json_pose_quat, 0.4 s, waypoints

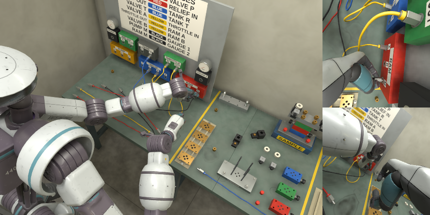R 556 -353 969, 43 0 -90, 90 0 43, 19, tips 25 31 133, 25 85 136, 9 54 93. L 845 -302 898, 70 -53 -48, 14 -56 82, 0, tips 18 -45 152, 25 -73 155, 9 -55 79. Base. Camera -68 -651 2067, 50 32 -80, 56 -83 2
{"right": {"position": [0.556, -0.353, 0.969], "rotation": [0.155, 0.690, 0.689, 0.156], "gripper": 0.019, "thumb": [0.025, 0.031, 0.133], "index": [0.025, 0.085, 0.136], "middle": [0.009, 0.054, 0.093]}, "left": {"position": [0.845, -0.302, 0.898], "rotation": [0.405, 0.828, 0.235, 0.308], "gripper": 0.000, "thumb": [0.018, -0.045, 0.152], "index": [0.025, -0.073, 0.155], "middle": [0.009, -0.055, 0.079]}, "base": [0.000, 0.000, 0.000]}

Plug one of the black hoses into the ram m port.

{"right": {"position": [0.556, -0.353, 0.968], "thumb": [0.025, 0.030, 0.133], "index": [0.026, 0.086, 0.135]}, "left": {"position": [0.859, -0.305, 0.901], "rotation": [0.406, 0.828, 0.234, 0.309], "thumb": [0.028, -0.090, 0.128], "index": [0.034, -0.026, 0.127], "middle": [0.009, -0.055, 0.078]}}
